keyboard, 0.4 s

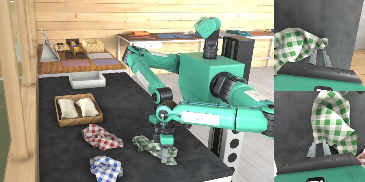R 123 626 1137, 0 100 0, -79 0 -61, 23. L 123 626 971, -1 100 1, 5 1 -100, 19. Base. Camera 649, 1 33 94, 100 -2 0

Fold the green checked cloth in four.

R> f9 w1 L> d6 f9 w2
